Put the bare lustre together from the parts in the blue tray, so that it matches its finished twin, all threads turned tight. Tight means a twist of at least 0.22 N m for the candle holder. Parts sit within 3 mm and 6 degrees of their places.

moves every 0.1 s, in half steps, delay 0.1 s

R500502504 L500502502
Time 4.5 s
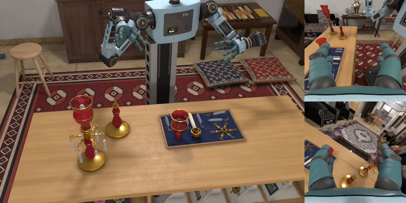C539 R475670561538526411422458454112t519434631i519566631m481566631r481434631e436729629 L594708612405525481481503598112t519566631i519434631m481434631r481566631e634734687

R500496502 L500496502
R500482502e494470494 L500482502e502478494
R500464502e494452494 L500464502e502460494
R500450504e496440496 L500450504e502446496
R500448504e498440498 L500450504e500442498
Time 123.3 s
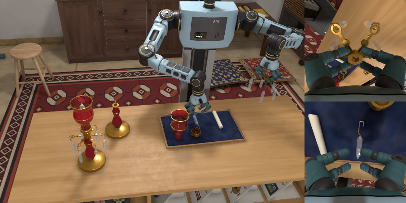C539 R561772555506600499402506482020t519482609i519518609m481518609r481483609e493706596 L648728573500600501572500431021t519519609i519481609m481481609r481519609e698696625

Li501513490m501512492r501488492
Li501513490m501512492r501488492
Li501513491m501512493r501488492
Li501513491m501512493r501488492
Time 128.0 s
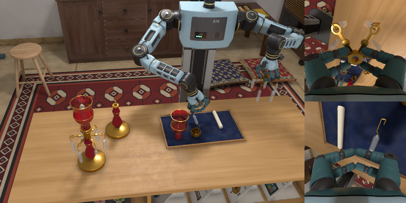C539 R566768559542590509415543468000t519493610i519507609m481507609r481493609e484710603 L648728573500600501549500413021t519519609i519481609m481481609r481519609e699695625

Li501513491m501512492r501488492
Li501513491m501512492r501488492
R498502502500500502500t500499499i500500499m500500499r500500499 L498500502500504500500i501513491m501512492r501488492
R496504500500502506500t500494500i500506500m500506500r500494500 L498500502500508500500i501513491m501512492r501488492
R492504498500504512500t500489500i500510500m500510500r500489500 L498500502500514500500i501513491m501512492r501488492
R488506496497506516500t500490500i500510500m500510500r500489500 L500500502500518500500i501513491m501512492r501488492
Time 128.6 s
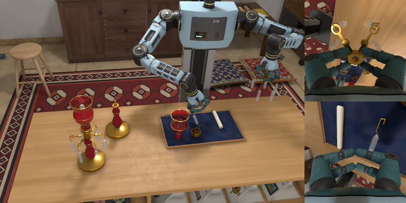C539 R566768559541591509414542469003t519490609i519509609m481509609r481491609e484710602 L648728573500600501547500412021t519519609i519481609m481481609r481519609e698695625

R484504491497508522500r500493500 L500500502500524500500i501513491m501512492r501488492
R482504489497510528500 L500500504500528500500i501513491m501512492r501488492
R480506487497514532500 L498500504498534500500i501513491m501512492r501488492
R478510487495514536500 L498500504498538498500i501513491m501512492r501488492
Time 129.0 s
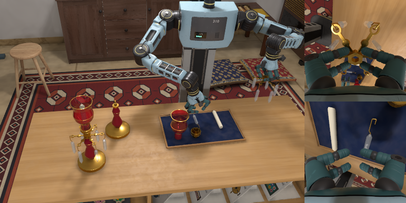C539 R564768558530595507409531473019t519482609i519517609m481517609r481482609e486708601 L648728573500600501535501406021t519519609i519481609m481481609r481519609e698695625

R482516489495516538500 L498500502498544498500i501513491m501512492r501488492
R484522491495516538500 L498500502500546498500i501513491m501512492r501488492
R492526496495514534500 L500500502500546500500i501513491m501512492r501488492
R496530498495512528500 L500500502500544500500i501513491m501512492r501488492
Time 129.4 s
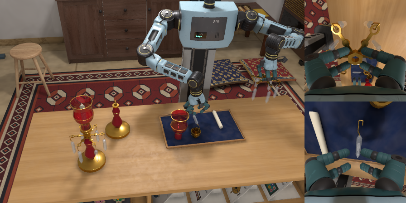C539 R560771556511599503403511480019t519482609i519518609m481518609r481482609e491706597 L648728573501600500511500401021t519519609i519481609m481481609r481519609e699695625

R498530500495508520500 L500498504500540500500i501513491m501512492r501488492
R498530502 L498498504500536500500i501513491m501512492r501488492
R498524502 L498498502500530500500i501513491m501512492r501488492
L498500502500526500500i501513491m501512492r501488492
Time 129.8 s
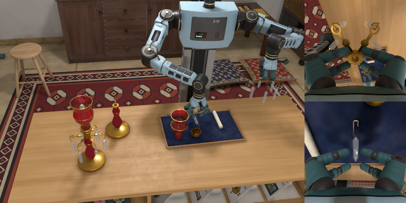C539 R560776555500600500401500484019t519482609i519518609m481518609r481482609e496707595 L648728573501600500489500401021t519519609i519481609m481481609r481519609e699695626

L498500502500520500500i501513491m501512492r501488492
L498500502500516500500i501513491m501512492r501488492
Li501513491m501512492r501488492
Li501513491m501512492r501488492
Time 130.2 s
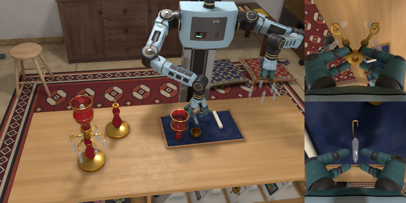C539 R560777555500600500401500484019t519482609i519518609m481518609r481482609e496707595 L648728573501600500478500402021t519519609i519481609m481481609r481519609e699695626

Li501513491m501512492r501488492
Li501513491m501512492r501488492
Li501513491m501512492r501488492
Li501513491m501512492r501488492
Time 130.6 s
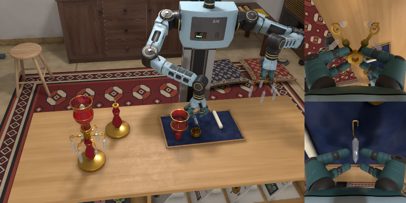C539 R560777555500600500401500484019t519482609i519518609m481518609r481482609e496707595 L648728573501600500477500403021t519519609i519481609m481481609r481519609e699695625

R498506502 Li501513491m501512492r501488492
R498522500 Li501513491m501512492r501488492
R498538498 Li501513491m501512492r501488492
R498550498 Li501513491m502512492r501488492
R498552500 Li501513491m502512492r501488492
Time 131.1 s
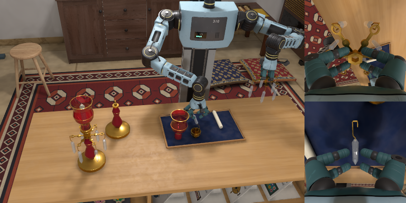C539 R560779555500600500401500485019t519482609i519518609m481518609r481482609e497708595 L648728573501600500477500403021t519519609i519481609m481481609r481519609e699695625

R498546502 Li501513491m502512492r501488492
R498536502 Li501513491m502512492r501488492
Li501513491m502512492r501488492
Rt500503501i500497501m500497501r500503501 Li501513491m502512492r501488492
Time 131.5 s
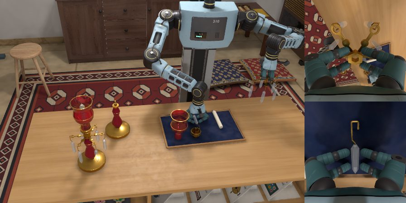C539 R560786555500600500401500485019t519482609i519517609m481518608r481483608e499711596 L648728573501600500477500403021t519519609i519481609m481481609r481519609e699695625

Rt500504501i500496501m500496501r500504501 Li501513491m502512492r501488492
Rt500504501i500496501 Li501513491m502512492r501488492
Rt500504501i500496501m500496501r500504501 Li501513491m502512492r501488492
Rt500500499i500499500m500499500r500501500 Li501513491m502512492r502488492
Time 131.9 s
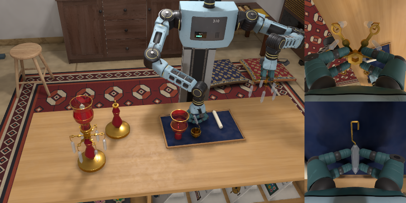C539 R560786555500600500401500484013t519486608i519515608m481515608r481486608e499711596 L648728573501600500477500403021t519519609i519481609m481481609r481519609e698695625

R496514502500500500500t500501499i500497498m500497498r500503498 Li501513491m502512492r502488492
Rt500502498i500495497m500496497r500504497 Li501513491m502512492r502488492
R496512502i500496498 Li501513491m502512492r502488492
Li501513491m502512492r502488492
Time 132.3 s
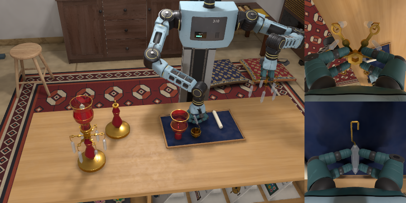C539 R560787555500600500401500484011t519486607i519514607m481514607r481486607e499711596 L648728573501600500477500403021t519519609i519481609m481481609r481519609e698695625

Rm500497499 Li501513491m502512492r502488492
L498500502i501513491m502512492r502488492
Li501513491m502512492r502488492
Li502513491m502512492r502488492
Li502513491m502512492r502488492
R496506502 Li502513491m502512492r502488492
R496500502 Li502513491m502512492r502488492
R496496502 Li502513491m502512492r502488492
R496490502498500500500 Li502513491m502512492r502488492
R498484502492496500500 Li502513491m502512492r502488492
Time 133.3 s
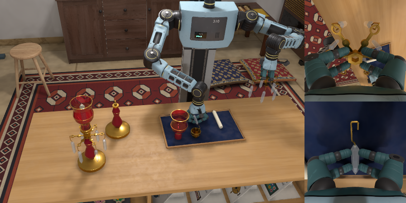C539 R560787555500600500401500484011t519486608i519514608m481514607r481486607e499711596 L648728573501600500477500403021t519519609i519481609m481481609r481519609e699695625

R498478504484488497500 Li502513491m502512492r502488492
R498476504474480495500 Li502513491m502512492r502488492
R498476506468476491500 Li502513491m502512492r502488492
R498478506464472489500m500496498 Li502513491m502512492r502488492
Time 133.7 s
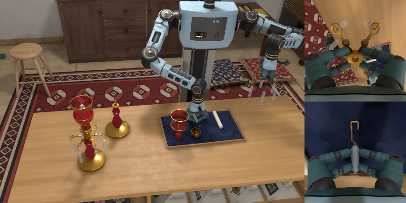C539 R560783555501600493402500480011t519486608i519514608m481514608r481486607e495710596 L648728573501600500477500403021t519519609i519481609m481481609r481519609e699695626

R498478506462472487500 Li502513491m502512492r502488492
R498476506462470487500 Li502513491m502512492r502488492
R500474508463470485500 Li502513491m502512492r502488492
R504474510463470483500 Li502513491m502512492r502487492
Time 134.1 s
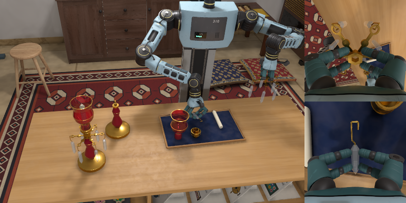C539 R560779555510596474406500465011t519486608i519514608m481514608r481486608e487708600 L648728573501600500477500403021t519519609i519481609m481481609r481519609e699695626

R508474512465470481500 Li502513491m502512492r502487492
R512472514465470481500 Li502513491m502512492r502488492
R517468517467470479500 Li502513491m502512492r502488492
R523466519467470477500 Li502513491m502512492r502488492
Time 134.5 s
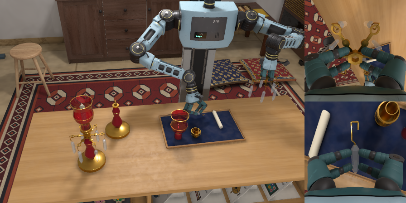C539 R561775556524587458413500450011t519486608i519514608m481514608r481486608e479708605 L648728573501600500477500403021t519519609i519481609m481481609r481519609e699695626

R531464525467470475500 Li502513491m502512492r502488492
R543460530467470475500 Li502513491m502512492r502488492
R555454536469470473500 Li502513491m502512492r502488492
R569450544471470471500e491536536 Li502513491m502512492r502488492
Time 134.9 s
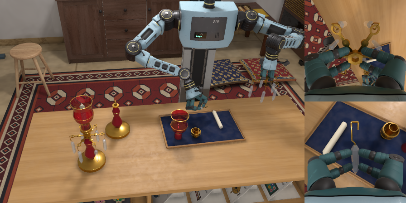C539 R566769559542575449423500436011t519486608i519514608m481514608r481486608e473708611 L648728573501600500477500403021t519519609i519481609m481481609r481519609e699695625

R580446551471468469500e504584564 Li502513491m502512492r502488492
R590446555473470469500e523622589 Li502513491m502512492r502487492
R596444555473470469500e545632598 Li502513491m502512492r502487492
R602444558473472467500e561620588 Li502513491m502512492r502488492
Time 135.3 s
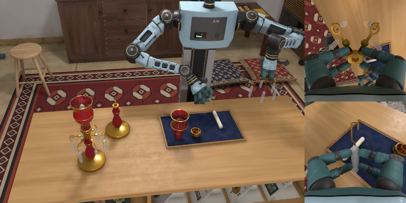C539 R579760566562559448435501424011t519486608i519514608m481514608r481486608e473719619 L648728573501600500477501403021t519519609i519481609m481481609r481519609e699695625

R608446558475474465500e572600571 Li502513491m502512492r502488491
R616450558477474463500e576580549 Li502513491m502512492r502487491
R620452558479472463500e583568535 Li502513491m502512492r502487491
R624454558479472463500e587558527 Li502513491m502512492r502488491
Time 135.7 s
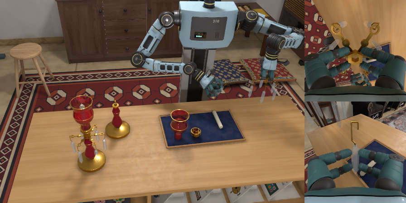C539 R597750575578540452448500415011t519486608i519514608m481514608r481486608e483736631 L648728573501600500477500403021t519519609i519481609m481481609r481519609e699695625

R622458556481470461500e589548517 Li502513491m502512492r502488491
R618464548483470461500e584534499 Li502513491m502512492r502487491
R611472538485472461500e575516477 Li502513491m502512492r502487491
R597478525489476466500e564500450 Li502513491m502512492r502488491
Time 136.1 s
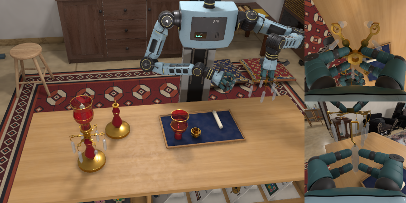C539 R617743584591518463462500407011t519486608i519514608m481514608r481486608e497744635 L648728573501600500477500403021t519519609i519481609m481481609r481519609e699695625

R582486513491480474500e552488438 Li502513491m502512492r502488491
R562494502e544488447 Li502513491m502512492r502487491
R542498497e535492465 Li502512491m502512492r502487491
R524502499 Li502513491m502512492r502487491
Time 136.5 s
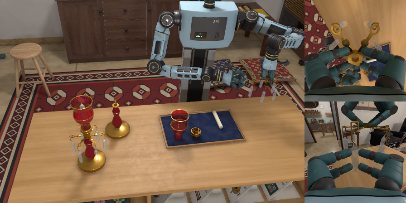C539 R632739587596501473473500404011t519486608i519514608m481514608r481486608e506744627 L648728573501600500477500403021t519519609i519481609m481481609r481519609e698695625

R510500500 Li502513491m502512492r502488491
Li502513491m502512491r502488491
Li502513491m502512491r502487491
Li502513491m502512492r502487491
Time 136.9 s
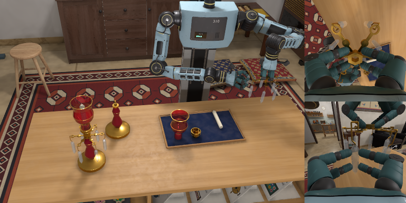C539 R635739586597500474474500403011t519486608i519514608m481514608r481486608e509744625 L648728573501600500477500403021t519519609i519481609m481481609r481519609e699695625

Li502513491m502512492r502487491
R504500502500500498500 Li502513491m502512492r502487491
R512498504500500496500 Li502513491m502512491r502487491
R512498506 Li502513491m502512491r502487491
Li502512491m502512491r502487491
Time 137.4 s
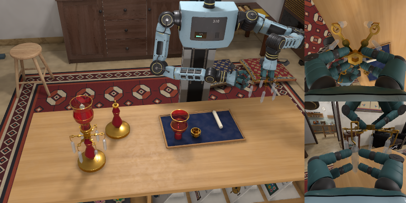C539 R636739586597499475475500403011t519486608i519514608m481514608r481486608e510744625 L648728573501600500477500403021t519519609i519481609m481481609r481519609e699695625

R504500502500500498500 Li502512491m502512492r502487491
R502500500 Li502513491m502512492r502487491
R504500498 Li502513491m502512491r502487491
R506502498 Li502513491m502512491r502487491
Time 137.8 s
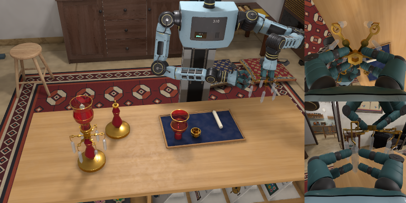C539 R637739587597498474474501403011t519486608i519514608m481514608r481486608e511744625 L648728573501600500477500403021t519519609i519481609m481481609r481519609e699695625

R508502496 Li502513491m502512491r502487491
R508502496 Li502512491m502512491r502487491
R508502496 Li502512491m502512491r502487491
R508502496 Li502513491m502512491r502487491
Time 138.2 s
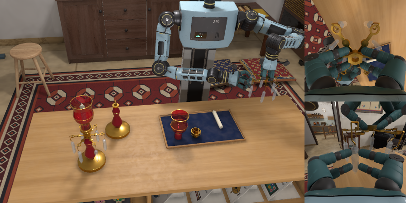C539 R638739586597498475475501403011t519486608i519514608m481514608r481486608e513744625 L648728573501600500477500403021t519519609i519481609m481481609r481519609e699695625

R508502496 Li502513491m502512491r502487491
R508502496 Li502513491m502512491r502487491
R506502496 Li502512491m502512491r502487491
R504502498 Li502512491m502512491r502487491
